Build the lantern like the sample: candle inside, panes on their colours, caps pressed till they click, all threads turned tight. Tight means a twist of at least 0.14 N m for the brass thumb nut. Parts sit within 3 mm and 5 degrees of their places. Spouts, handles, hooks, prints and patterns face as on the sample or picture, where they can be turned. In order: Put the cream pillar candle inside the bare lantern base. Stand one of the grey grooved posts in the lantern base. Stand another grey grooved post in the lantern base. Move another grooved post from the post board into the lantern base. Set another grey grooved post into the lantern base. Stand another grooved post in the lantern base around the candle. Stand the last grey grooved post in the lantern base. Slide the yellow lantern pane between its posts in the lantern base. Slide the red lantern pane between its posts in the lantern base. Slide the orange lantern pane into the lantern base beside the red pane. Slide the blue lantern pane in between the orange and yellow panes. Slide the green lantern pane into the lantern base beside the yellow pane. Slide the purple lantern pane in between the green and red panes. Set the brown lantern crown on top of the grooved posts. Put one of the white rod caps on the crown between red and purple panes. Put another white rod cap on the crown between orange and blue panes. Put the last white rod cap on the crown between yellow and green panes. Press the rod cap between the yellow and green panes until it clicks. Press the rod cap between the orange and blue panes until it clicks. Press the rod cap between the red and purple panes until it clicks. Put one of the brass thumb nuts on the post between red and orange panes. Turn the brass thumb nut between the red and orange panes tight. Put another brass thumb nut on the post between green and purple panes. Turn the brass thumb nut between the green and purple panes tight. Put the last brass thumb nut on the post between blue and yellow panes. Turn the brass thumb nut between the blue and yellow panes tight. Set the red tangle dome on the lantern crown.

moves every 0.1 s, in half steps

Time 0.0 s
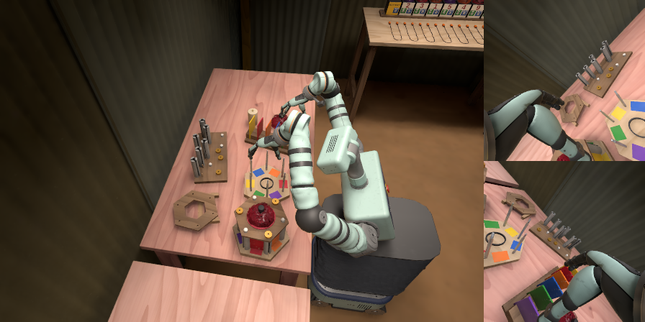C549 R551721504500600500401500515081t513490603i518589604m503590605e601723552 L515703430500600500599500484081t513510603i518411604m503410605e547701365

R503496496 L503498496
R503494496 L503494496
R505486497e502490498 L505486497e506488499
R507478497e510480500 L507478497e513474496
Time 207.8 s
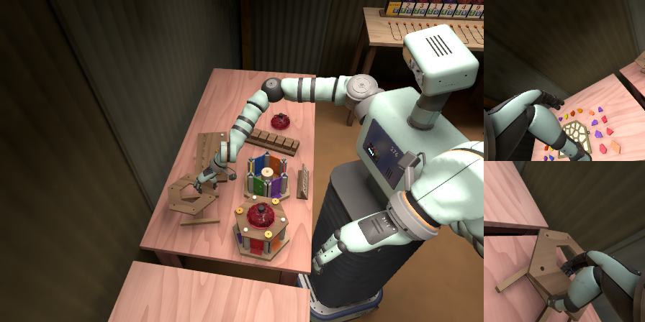C549 R458743424499600500403499477041t512513604i520566605m506566605e525668483 L538614298500600500597500524081t513510603i518411604m503410605e613619284

R524410515500494498500
R547426531500490500500
R569442546500486500500
R584460553500484500500
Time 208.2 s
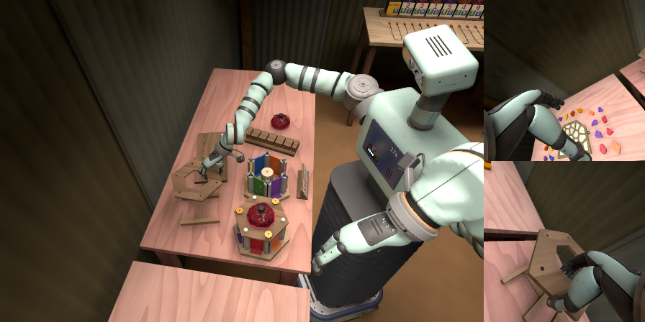C549 R468725430499600500404499471041t512513604i520566605m506566605e530657496 L538614297500600500597500524081t513510603i518411604m503410605e613619284

R589474556500484498500
R591486556500482498500e554472571
R593494556498480498500e560472568
R593500556498480498500
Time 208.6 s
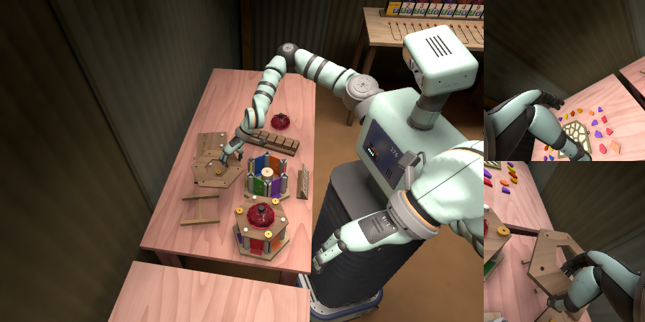C549 R487722442499600499409499458041t512513604i520566605m506566605e542651513 L538614298500600500597500524081t513510603i518411604m503410605e613619284

R591502556500480498500
R591504556500476498500
R593506556500474498500
R593512556500470500500
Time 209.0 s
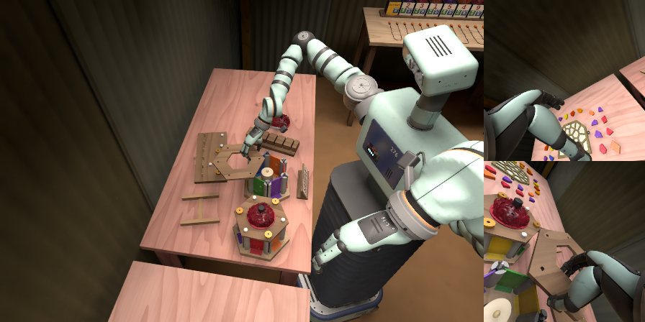C549 R504723452499600499416499445041t512513604i520566605m506566605e559647525 L538614298500600500597500524081t513510603i518411604m503410605e613619284

R589520556500468500500
R582528550500466498500
R573536544500466498500
R555542533498468498500
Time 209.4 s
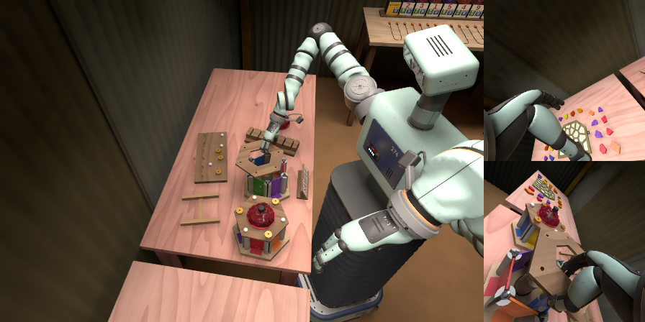C549 R524729465499600500434499425041t512513604i520566605m506566605e574643531 L538614298500600500597500524081t513510603i518411604m503410605e613619284

R537544521498472498500
R518538512500482500500
R507526503500492500500
R504512499500496500500
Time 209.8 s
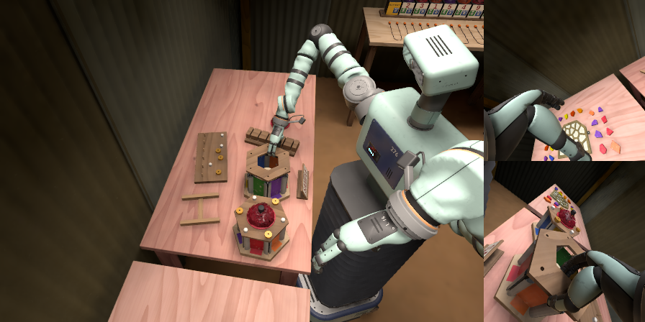C549 R529738468500600499446499416041t512513604i520566605m506566605e573645531 L538614298500600500597500524081t513510603i518411604m503410605e613619284

hold
R502496500
hold
hold
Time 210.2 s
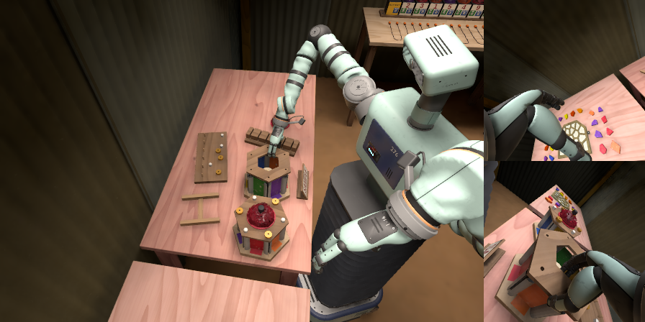C549 R529738467500600499446499416041t512513604i520566605m506566605e572645531 L538614298500600500597500524081t513510603i518411604m503410605e613619284

hold
hold
hold
R500496498
hold
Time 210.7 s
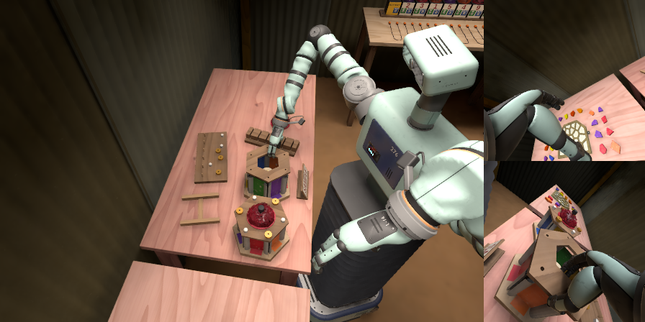C549 R529738467500600499446499416041t512513604i520566605m506566605e572645531 L538614298500600500597500524081t513510603i518411604m503410605e613619284

hold
hold
R502498498
R503502496500502502500t503522495
R503504496500504502500
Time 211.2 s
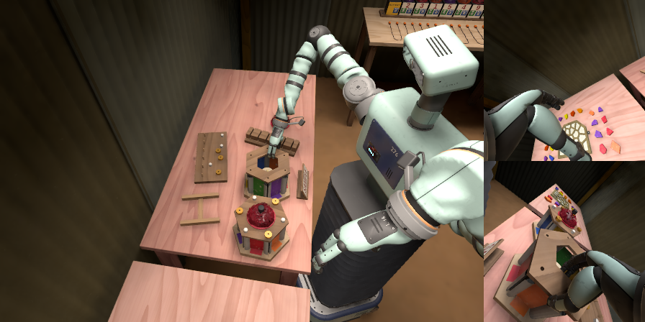C549 R528739467499600499446499416041t513513604i520566605m506566605e571646531 L538614298500600500597500524081t513510603i518411604m503410605e613619284

R502506498
R502508498
R502508500
R504508501
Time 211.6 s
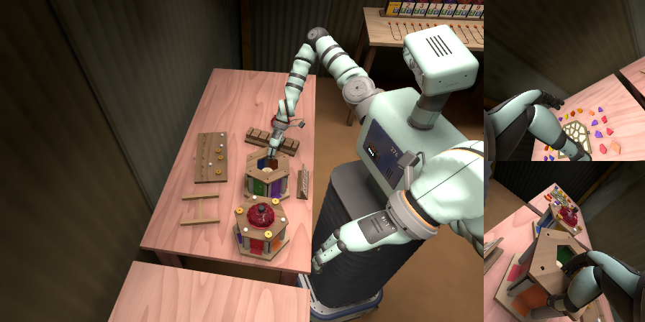C549 R528741467499600499445499417041t513513604i520566605m506566605e570648531 L538614298500600500597500524081t513510603i518411604m503410605e613619284

R502508500
R502508500
R502508500
R502508500
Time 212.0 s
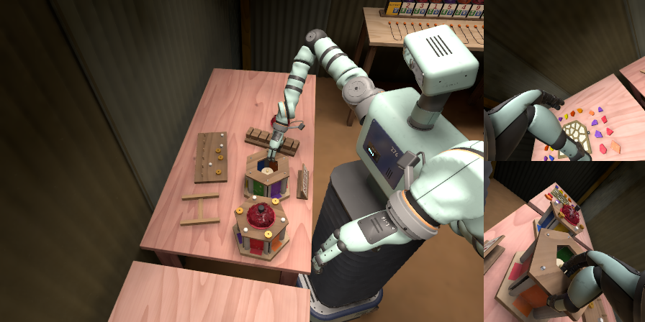C549 R529744467499600499445499416041t513513604i520566605m506566605e569649531 L538614298500600500597500524081t513510603i518411604m503410605e613619284

R502504500
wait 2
R502498500t501517497i499491499m499491498
Rt500506500i500497500m500497500
Rt500499500i500501500m500501500
Rt500499500i500501500m500501500
Rt500499500i500502500m500502500
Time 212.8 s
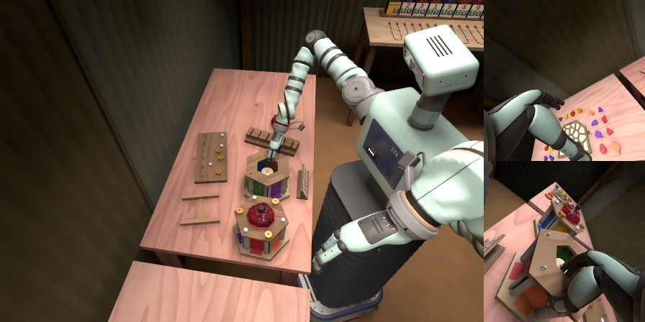C549 R529745467499600499445499417045t512510604i520568605m506568605e569650531 L538614298500600500597500524081t513510603i518411604m503410605e613619284

Rt500498500i500502500m500502500
Rt500494500i500506500m500506500
Rt500492500i500508500m500508500
Rt500494500i500506500m500506500
hold
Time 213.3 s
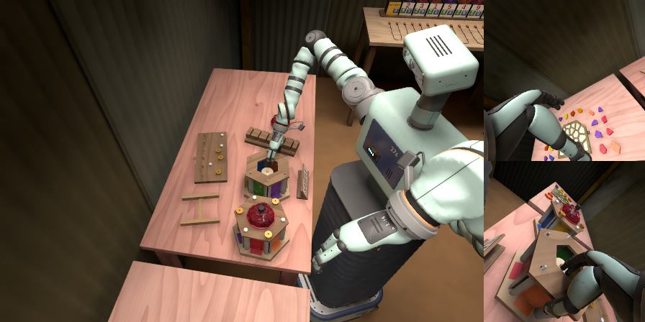C549 R529745467499600499445499417057t512504605i520574605m506574605e569650531 L538614298500600500597500524081t513510603i518411604m503410605e613619284

hold
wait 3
R502494500
R502484500
R502472500t500503500i500498500m500497500
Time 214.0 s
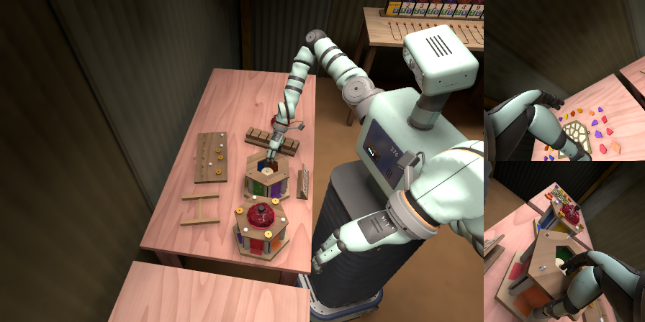C549 R528744467499600499445499417060t512503605i520575605m506576605e569649531 L538614298500600500597500524081t513510603i518411604m503410605e613619284

R496452501t500508500i500492500m500492500
R487440504500502500500t500512500i500488500m500488500
R462448509500506500500t500512500i500488500m500488500
R432466514500510500500t500511500i500490500
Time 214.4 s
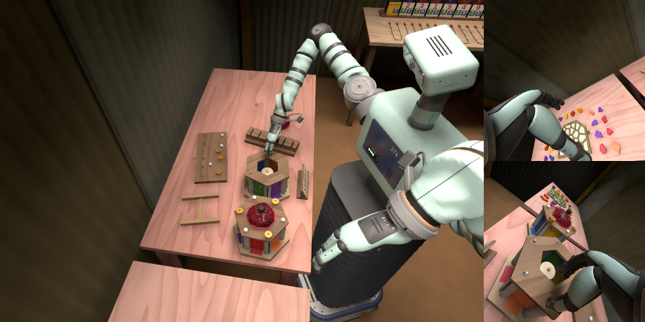C549 R524733468499600499443499418039t512513605i520565605m506565606e573644531 L538614298500600500597500524081t513510603i518411604m503410605e613619284

R411486518500514500500t500503500m500494500e462502487
R402504522500516500500t500503500
R398514523500516500500t500501500
R400522524500516500500t501509498i499495499m500496498
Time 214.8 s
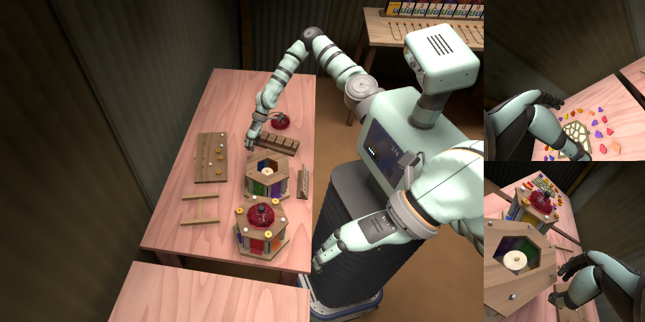C549 R503734472500600499435499424029t513518605i520559605m506559606e563646528 L538614298500600500597500524081t513510603i518411604m503410605e613619284

R402526522500518502500t500501500i500499500m500499500
R404528523502518502500t500501500i500501500
R406532523502520500500m500502501
R404534523502522502500
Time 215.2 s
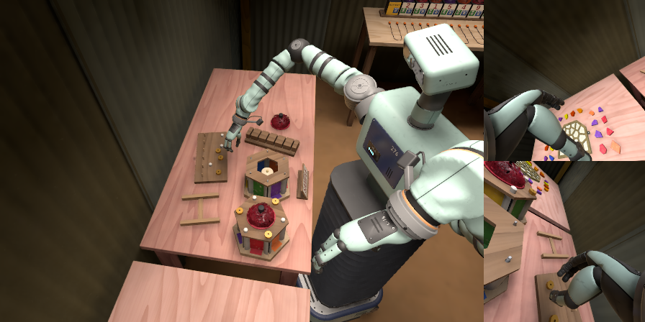C549 R482740477501600499425500433025t513520604i520558605m506558605e551655521 L538614298500600500597500524081t513510603i518411604m503410605e613619284

R406540523502524502500e447552455
R410548522502526502500e445556447
R417558519502528502500e452564442
R428568517502530500500e457574435
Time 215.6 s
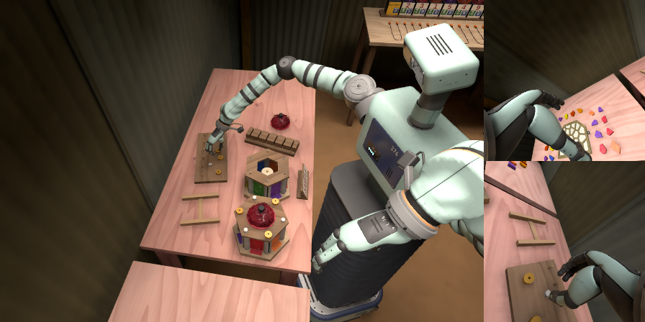C549 R464749481500600499416500446026t513520604i520559605m506559605e540668511 L538614298500600500597500524081t513510603i518411604m503410605e613619284

R451568513502528500500e470570441
R474564507502524502500e481556452
R491548504502516502500
R500530502502508502500
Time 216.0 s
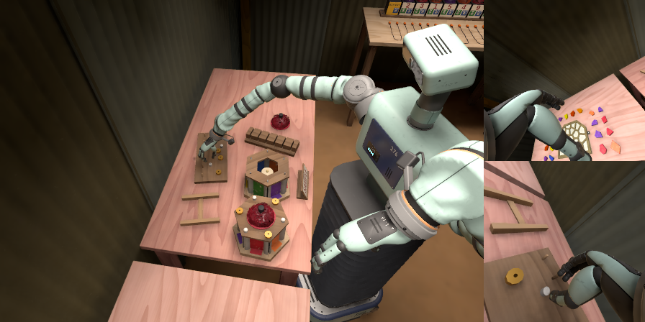C549 R454764483500600500407500463026t513520604i520559605m506559605e535680500 L538614298500600500597500524081t513510603i518411604m503410605e613619284

R504516501
hold
L502498500
R502498500
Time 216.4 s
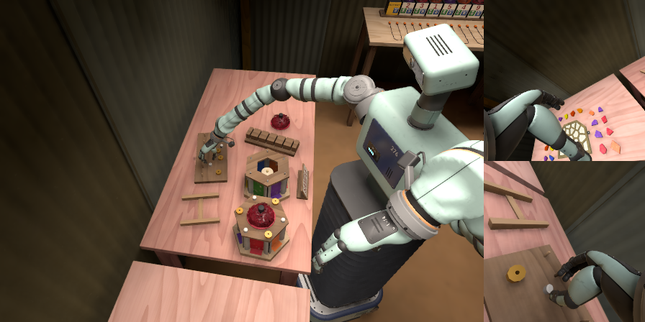C549 R454766483500600500407500464026t513520604i520559605m506559606e535682499 L538614298500600500597500524081t513510603i518411604m503410605e613619284

hold
hold
R502504500
R502512500
R502520500
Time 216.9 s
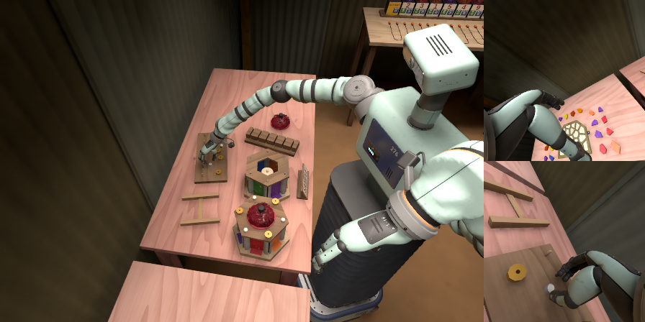C549 R453767483500600500407500464026t513520604i520559605m506559606e535684498 L538614298500600500597500524081t513510603i518411604m503410605e613619284

R502526500t500503500i500497500m500497500
R502524498t500505500i500495500m500494500
R502516498t500505500i500495500
R504506501500500500500t500504500i500495500m500495500
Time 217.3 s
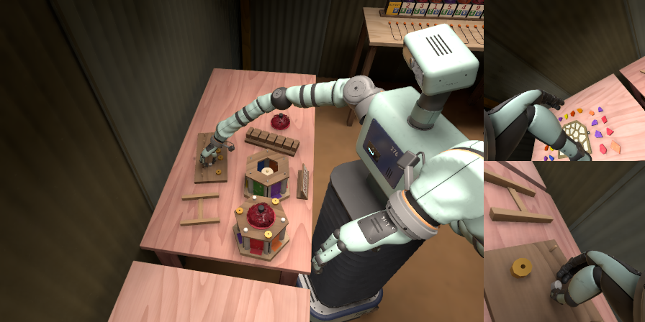C549 R453773483500600500407500464019t513523604i520556605m506555605e536690495 L538614298500600500597500524081t513510603i518411604m503410605e613619284

R504500501t500504500i500495500m500495500
Rt500504500i500495500m500494500
Rt500504500i500494500m500494500
Rt500499500i500496500m500499500
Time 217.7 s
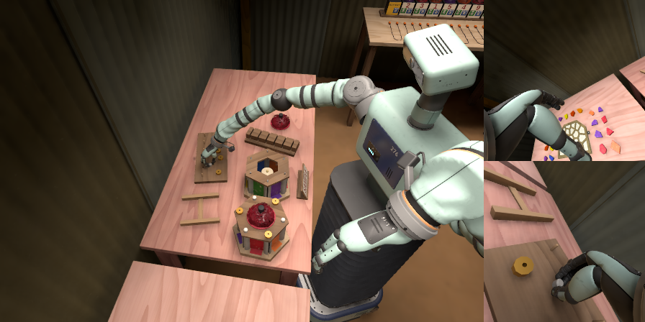C549 R454774483500600500407500464010t513527605i520550606m506549606e536691495 L538614298500600500597500524081t513510603i518411604m503410605e613619284

Rt500505498i499498499m500498498
Rt501510497i499498498m499497497
Rt501512497i499497499m499496498
Rt501508498i499497499m500497499
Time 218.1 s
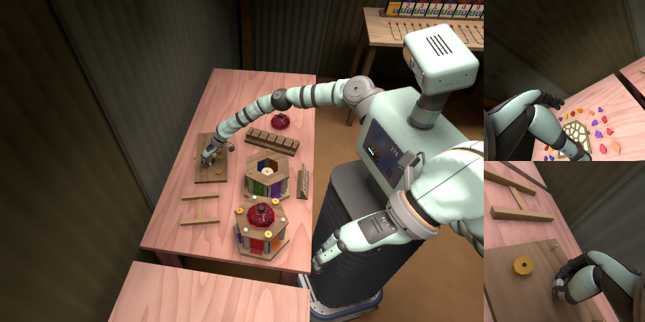C549 R453774483500600500407500464009t513528604i520550605m505548605e536691495 L538614298500600500597500524081t513510603i518411604m503410605e613619284

hold
Rt500506498i499495498
R504494499
hold
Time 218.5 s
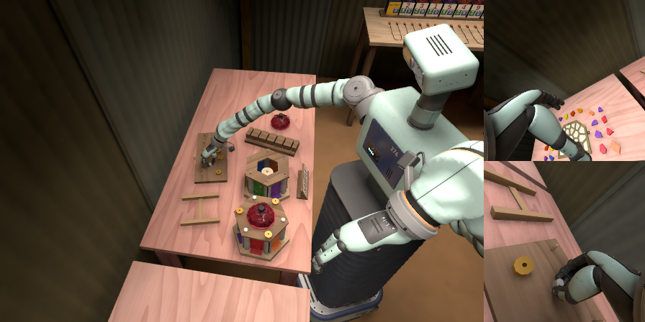C549 R454774483500600500407500464008t513528604i520549605m506549605e536690495 L538614298500600500597500524081t513510603i518411604m503410605e613619284

hold
hold
R502484500
R504466499500498500500
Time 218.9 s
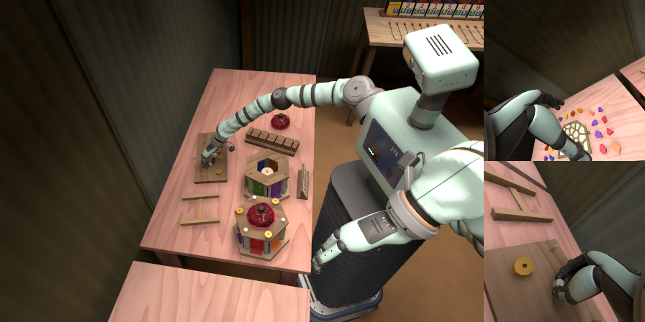C549 R454773483500600500407500464008t513528604i520549605m506548605e536689496 L538614298500600500597500524081t513510603i518411604m503410605e613619284

R513442494500492500500
R525420488500486500500e503414547
R545412480500482500500t501509497m499496498
R564414472498478498500t501510497
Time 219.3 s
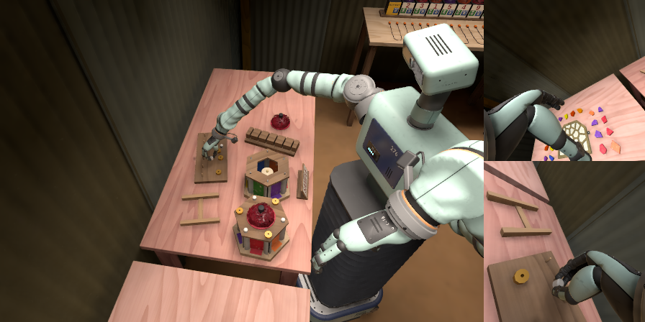C549 R458758480499600501410500456008t513528604i520549605m506548605e537671506 L538614298500600500597500524081t513510603i518411604m503410605e613619284

R578422464498474498500
R585430459500472498500i499495498m500496498
R590440456500470498500
R594448455498468498500
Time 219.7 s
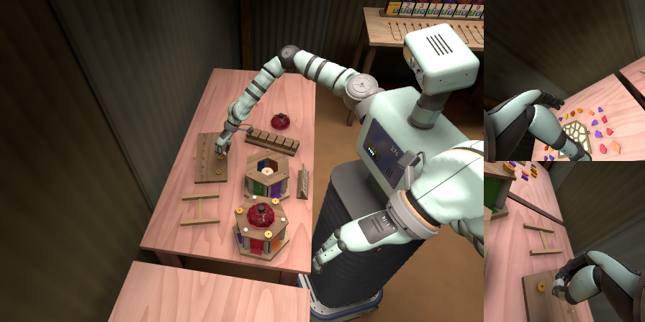C549 R476743472499600501421500438008t513528604i520549605m505548605e544654515 L538614298500600500597500524081t513510603i518411604m503410605e613619284

R596452453498466498500e536460527
R596456453498464498500e534464523
R592460454500462498500e536476525
R590462456500462500500e531488520
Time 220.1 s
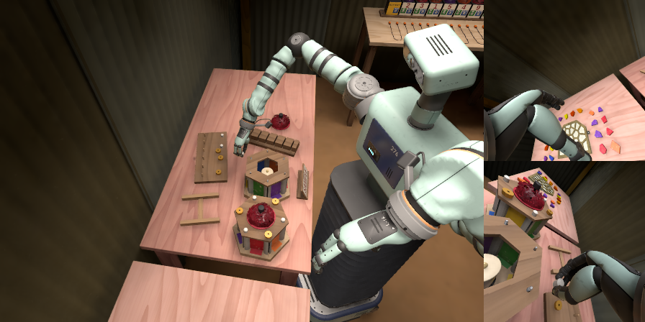C549 R493735464500600500437500422008t513528604i520549605m505548605e552646521 L538614298500600500597500524081t513510603i518411604m503410605e613619284

R585466459498462498500e527488517
R579472460498462498500
R572476463500460498500
R565480468500460498500
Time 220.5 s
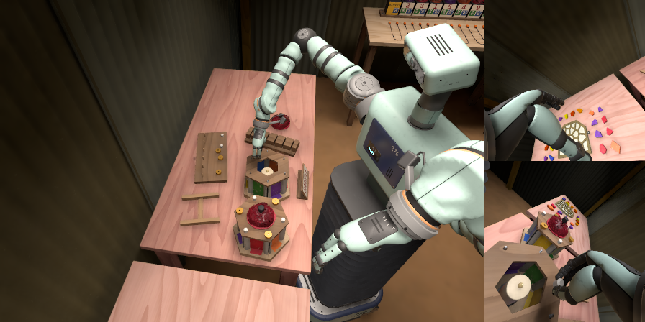C549 R512728454499600500464500407008t513528604i520549605m505548605e557644524 L538614298500600500597500524081t513510603i518411604m503410605e613619284

R563484469500462498500
R558488472498462500500
R554494476498462500500
R549498477500462500500
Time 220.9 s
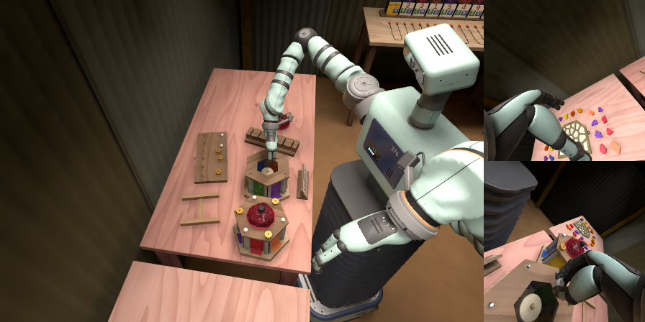C549 R523726449500600500489500401008t513528604i520549605m505548605e558644524 L538614298500600500597500524081t513510603i518411604m503410605e613619284

R545502478500462500500t501507498i499497499m500498499
R540508481500462498500
R534514484500462498500
R529522485500462500500m500497499
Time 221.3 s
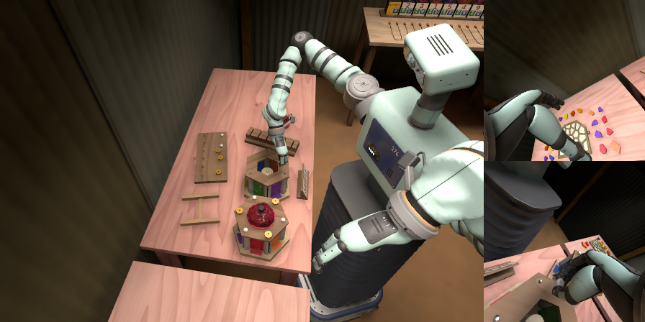C549 R533728444500600500522500402008t513528604i520550605m505549605e553647522 L538614298500600500597500524081t513510603i518411604m503410605e613619284

R522528490498464500500e469520480
R515532495498466500500e470520478
R511530498500476500500
R506524499502488500500
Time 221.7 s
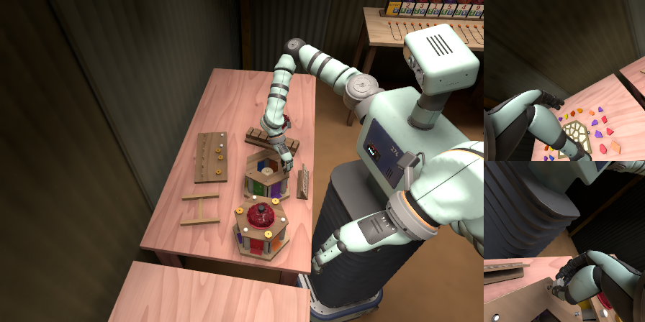C549 R536736442500600499544499410008t513528604i520550605m505549605e547652518 L538614298500600500597500524081t513510603i518411604m503410605e613619284

R502510500
hold
hold
hold
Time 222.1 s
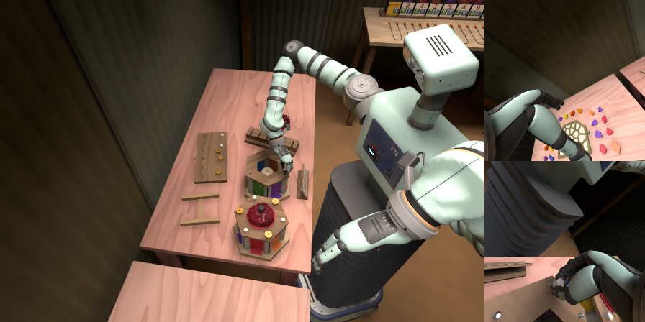C549 R536737442500600500546500411008t513528604i520550605m505549605e546653517 L538614298500600500597500524081t513510603i518411604m503410605e613619284

R502498500
R502502500
R502506498502500502500
R502506498
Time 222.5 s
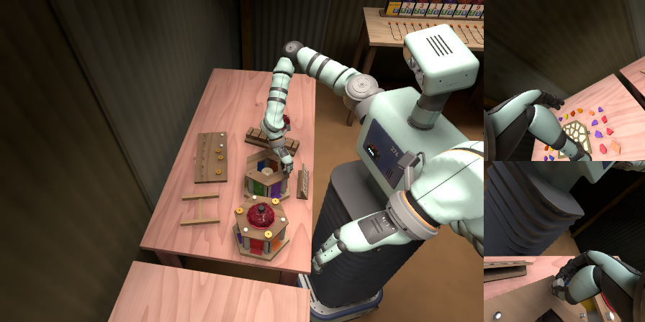C549 R536738442499600501546501411008t513528604i520550605m505549605e546653517 L538614298500600500597500524081t513510603i518411604m503410605e613619284

R502502500
R504502503
R504502501
R502502500
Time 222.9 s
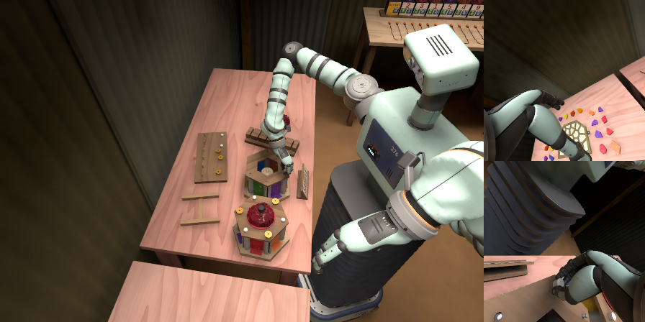C549 R537740442499600501546501411008t513528604i520550605m505549605e546654517 L538614298500600500597500524081t513510603i518411604m503410605e613619284

hold
R502500500
hold
hold
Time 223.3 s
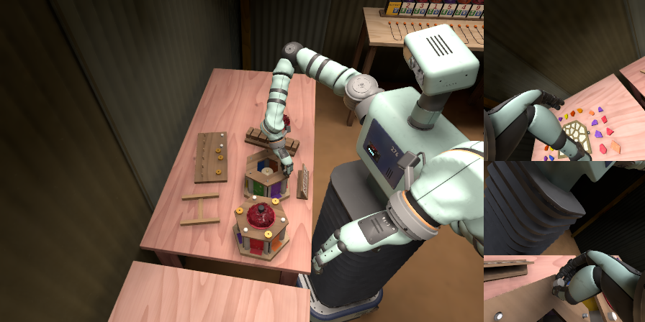C549 R537740442499600501546501411008t513528604i520550605m505549605e546654516 L538614298500600500597500524081t513510603i518411604m503410605e613619284

R502494502
R502490502
R502490500
R500494498502500498500
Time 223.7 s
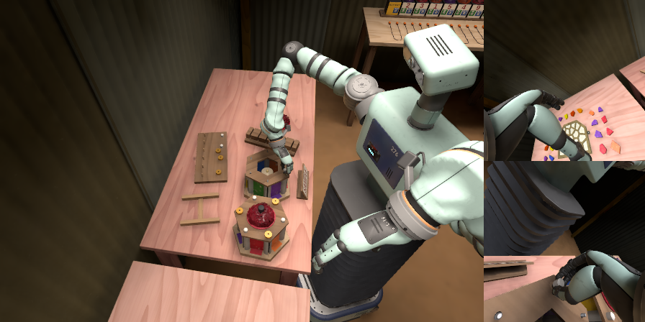C549 R536739442499600501546501411008t513528604i520550605m505549605e546653517 L538614298500600500597500524081t513510603i518411604m503410605e613619284

R500496498
hold
hold
hold
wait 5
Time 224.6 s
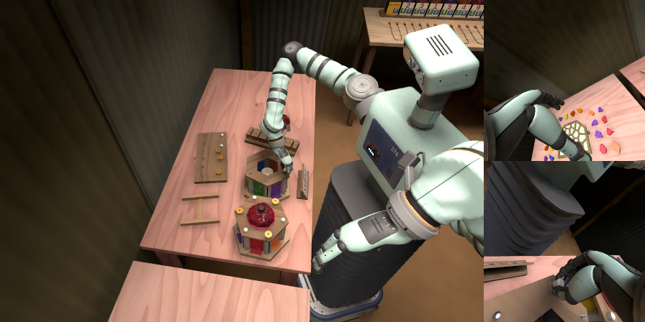C549 R536739442500600502546502411008t513528604i520550605m505549605e545653516 L538614298500600500597500524081t513510603i518411604m503410605e613619284

R502500500500498502500
R502502500497498504500
hold
R504500501
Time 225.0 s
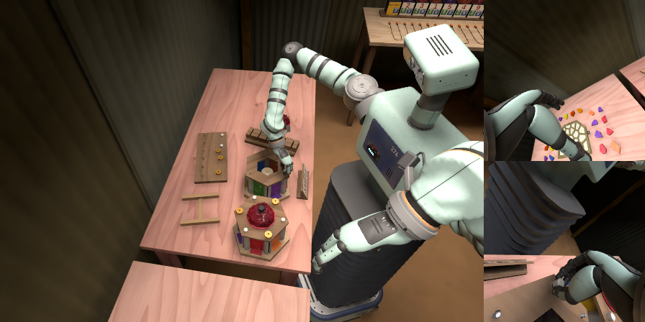C549 R536739442498600501546502411008t513528604i520550605m505549605e546654516 L538614298500600500597500524081t513510603i518411604m503410605e613619284

R502502500
R502502500
R502502500
hold
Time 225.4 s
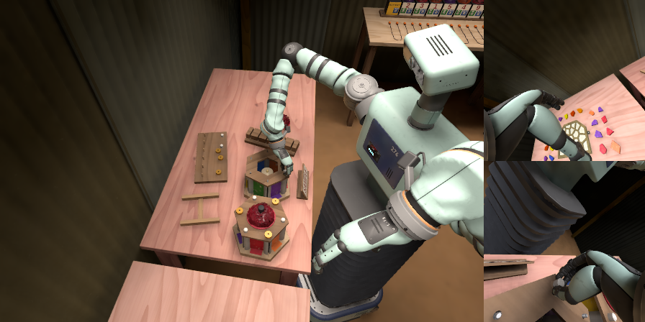C549 R536740442498600501546501411008t513528604i520550605m505549605e545654516 L538614298500600500597500524081t513510603i518411604m503410605e613619284

R502500500
hold
hold
R502502502
